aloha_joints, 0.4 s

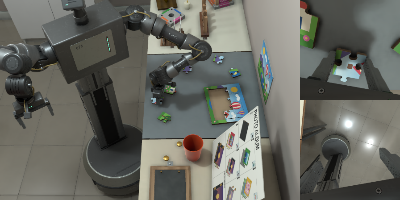R joints -18 141 38 114 -75 46 146, 414 -367 1418, 0 0 -100, 0 -100 0, 110. L joints 65 42 -123 133 -62 -47 39, 237 280 917, 0 0 -100, 71 -71 0, 55. Torso joints 933. Base. Camera 1416 -296 2557, -57 25 -78, 49 87 -8
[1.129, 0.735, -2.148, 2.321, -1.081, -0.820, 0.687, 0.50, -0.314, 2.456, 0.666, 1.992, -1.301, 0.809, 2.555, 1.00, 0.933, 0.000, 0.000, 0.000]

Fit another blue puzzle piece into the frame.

[1.194, 0.867, -2.113, 2.314, -1.056, -0.723, 0.719, 0.44, -0.314, 2.457, 0.668, 1.994, -1.301, 0.810, 2.558, 1.00, 0.933, 0.000, 0.000, 0.000]
